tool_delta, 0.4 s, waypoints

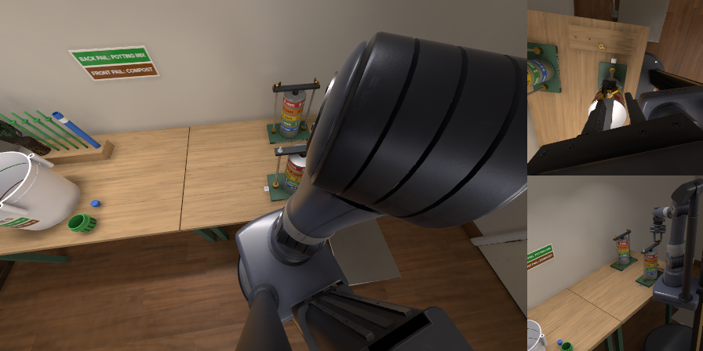R 214 438 365, 0 100 0, 52 0 -85, 37. Base. Head -23 61. Camera 1555, 0 87 49, 100 0 0

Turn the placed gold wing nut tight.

R546506500500500468501 B500500500
